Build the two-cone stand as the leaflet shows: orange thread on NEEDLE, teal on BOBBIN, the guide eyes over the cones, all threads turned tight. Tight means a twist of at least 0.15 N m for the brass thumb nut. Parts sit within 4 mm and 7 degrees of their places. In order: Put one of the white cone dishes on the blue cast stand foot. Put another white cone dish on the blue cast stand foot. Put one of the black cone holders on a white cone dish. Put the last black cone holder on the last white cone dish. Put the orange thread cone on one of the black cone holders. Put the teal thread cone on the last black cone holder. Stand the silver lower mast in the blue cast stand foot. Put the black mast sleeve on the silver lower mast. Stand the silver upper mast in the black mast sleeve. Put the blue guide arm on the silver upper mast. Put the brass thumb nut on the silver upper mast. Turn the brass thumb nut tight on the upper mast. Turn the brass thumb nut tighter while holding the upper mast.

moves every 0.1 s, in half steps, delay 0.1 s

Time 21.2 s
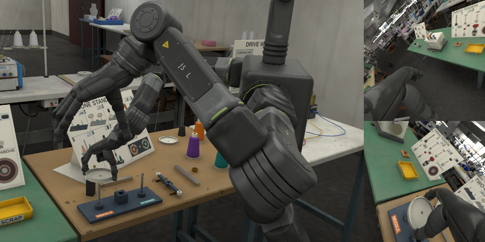C519 R445644525500600500405500530084t515497624i524595625m506596625r490543556l478542551e490567589 L465565415501600501599499515096t515512623i521394624m504394625r487393622l472396602e537560375

R500506498
hold
hold
Rt499513501i499488501
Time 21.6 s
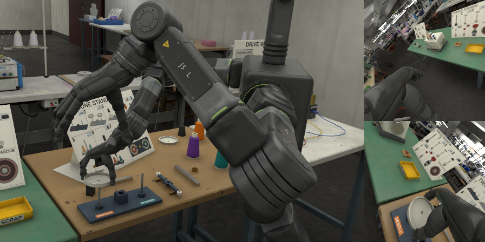C519 R444647524499600500405499530084t515497624i524595625m506596625r490543556l478542551e489568587 L465565415501600500599499515096t515512623i521394624m504394625r487393622l472396602e537560375

hold
hold
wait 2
R505496503t502513502i499489501
hold
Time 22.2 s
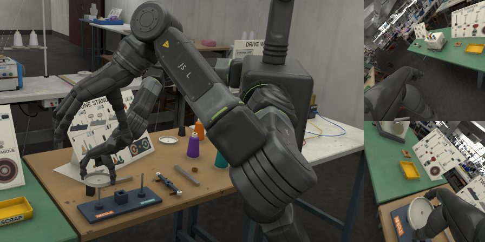C519 R444646524499600500405499530084t514496624i524595625m506596625r490543556l478542551e489568587 L465565415501600501599499515096t515512623i521394624m504394625r487393622l472396602e537560375

hold
R502498502
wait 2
R502500502504500499500
R502502502506500499500
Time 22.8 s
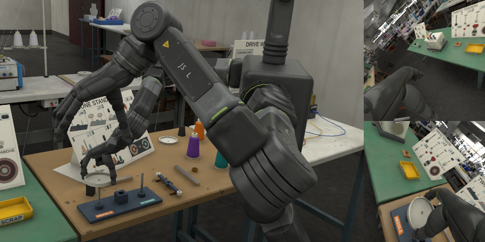C519 R445646524499600500405499531084t515496624i524595625m506596625r490543556l478542551e489568588 L465565415501600501599499515096t515512623i521394624m504394625r487393622l472396602e537560375

R500504502510500499500
R501504504508500499500
R501504504506500501500
R501504504
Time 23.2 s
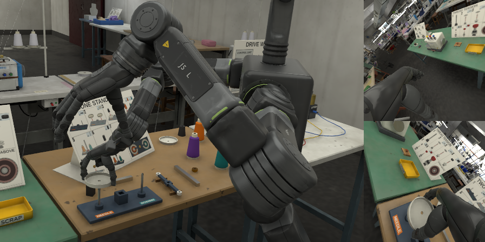C519 R444647524500600505405498530084t515496624i524595625m506596625r490543556l478542551e489568585 L465565415501600501599499515096t515512623i521394624m504394625r487393622l472396602e537560375

R502506502
R502506502
R502506502
R500508502
